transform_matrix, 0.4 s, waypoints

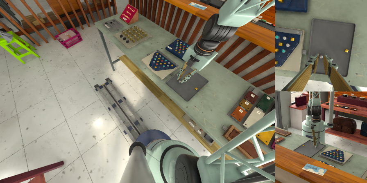R 526 172 910, 0 0 -100, -34 -94 0, 22. Camera 33 243 1457, 38 24 -89, 52 -85 0
matrix: 0.941 -0.339 0.001 0.526 -0.339 -0.941 0.000 0.172 0.001 0.000 -1.000 0.910; gripper: 0.022

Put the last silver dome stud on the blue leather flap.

matrix: 0.940 -0.340 0.001 0.526 -0.340 -0.940 -0.003 0.172 0.002 0.002 -1.000 0.889
